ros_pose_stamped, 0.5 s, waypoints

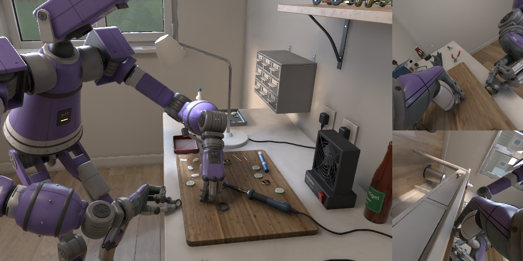R 533 21 773, 64 73 -24, -75 66 4, 0, tips 16 37 124, 16 56 124, 6 44 74, -10 40 66. L 604 87 790, -3 -12 -99, -71 70 -6, 0, tips 15 -49 115, 26 -47 125, 4 -45 122, -10 -42 60. Camera 1049 -498 1316, -58 71 -40, 78 63 -1
right_pose: {position: {x: 0.5335, y: 0.0208, z: 0.7730}, orientation: {x: -0.310, y: 0.724, z: 0.268, w: 0.555}}
right_gripper: {position: 0.0000}
right_thumb: {thumb_x: 0.0160, thumb_y: 0.0374, thumb_z: 0.1238}
right_index: {index_x: 0.0163, index_y: 0.0558, index_z: 0.1241}
right_middle: {middle_x: 0.0063, middle_y: 0.0440, middle_z: 0.0740}
right_ring: {ring_x: -0.0099, ring_y: 0.0401, ring_z: 0.0656}
left_pose: {position: {x: 0.6036, y: 0.0865, z: 0.7900}, orientation: {x: 0.382, y: -0.922, z: 0.050, w: 0.039}}
left_gripper: {position: 0.0000}
left_thumb: {thumb_x: 0.0149, thumb_y: -0.0494, thumb_z: 0.1150}
left_index: {index_x: 0.0256, index_y: -0.0467, index_z: 0.1246}
left_middle: {middle_x: 0.0040, middle_y: -0.0451, middle_z: 0.1217}
left_ring: {ring_x: -0.0104, ring_y: -0.0418, ring_z: 0.0601}

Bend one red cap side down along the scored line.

right_pose: {position: {x: 0.5363, y: 0.0220, z: 0.7742}, orientation: {x: -0.310, y: 0.725, z: 0.267, w: 0.554}}
right_gripper: {position: 0.0037}
right_thumb: {thumb_x: 0.0150, thumb_y: 0.0334, thumb_z: 0.1238}
right_index: {index_x: 0.0152, index_y: 0.0594, index_z: 0.1252}
right_middle: {middle_x: 0.0063, middle_y: 0.0439, middle_z: 0.0741}
right_ring: {ring_x: -0.0099, ring_y: 0.0401, ring_z: 0.0657}
left_pose: {position: {x: 0.5984, y: 0.0890, z: 0.7676}, orientation: {x: 0.379, y: -0.924, z: 0.035, w: 0.043}}
left_thumb: {thumb_x: 0.0100, thumb_y: -0.0398, thumb_z: 0.1185}
left_index: {index_x: 0.0283, index_y: -0.0528, index_z: 0.1266}
left_middle: {middle_x: 0.0034, middle_y: -0.0529, middle_z: 0.1255}
left_ring: {ring_x: -0.0104, ring_y: -0.0418, ring_z: 0.0602}
